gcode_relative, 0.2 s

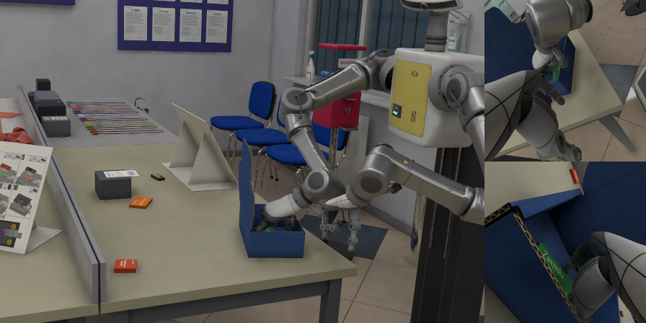R 570 83 18, 4 -47 -88, 100 1 3, 41, tips 12 7 134, 16 79 136, 7 49 68, -11 46 60. L 465 341 103, 0 0 -100, -34 94 0, 51, tips 11 -5 134, 16 -97 135, 7 -47 80, -11 -44 71. Base. Camera 1084 1668 667, -25 -94 -25, -97 24 5

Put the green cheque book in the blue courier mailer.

T1 G91 G1 X0.4 Y0.2 Z8.1 A0.0 B0.0 C0.0 S41.4
T1 M100 (thumb) -0.7 -2.4 -0.1
T1 M100 (index) 0.0 2.5 -0.1
T2 G91 G1 X0.0 Y0.0 Z0.0 A0.0 B0.0 C0.0 S51.1
